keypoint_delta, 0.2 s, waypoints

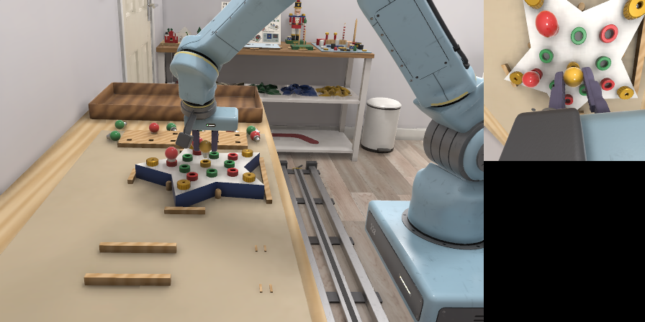R -78 325 867, -2 94 34, 100 1 2, 25. Base. Camera 1181, 1 38 92, 100 -3 0

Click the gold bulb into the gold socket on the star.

R499513500526499501477499500
